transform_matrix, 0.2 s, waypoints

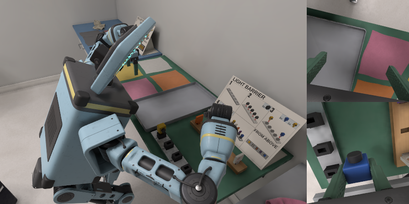R 463 -359 145, -1 -1 -100, 100 -1 -1, 39. L 346 236 284, 1 -1 -100, 1 100 -1, 110. Base. Camera 4 -721 830, 35 70 -62, 89 -45 0
right matrix: 0.008 1.000 -0.008 0.463 1.000 -0.008 -0.008 -0.359 -0.008 -0.008 -1.000 0.145; gripper: 0.039
left matrix: -1.000 0.007 0.007 0.346 0.007 1.000 -0.005 0.236 -0.007 -0.005 -1.000 0.284; gripper: 0.110
base: 0.000 0.000 0.000

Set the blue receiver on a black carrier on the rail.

right matrix: 0.008 1.000 -0.011 0.445 1.000 -0.008 -0.010 -0.387 -0.011 -0.010 -1.000 0.144; gripper: 0.034
left matrix: -1.000 0.007 0.008 0.346 0.007 1.000 -0.005 0.236 -0.008 -0.005 -1.000 0.284
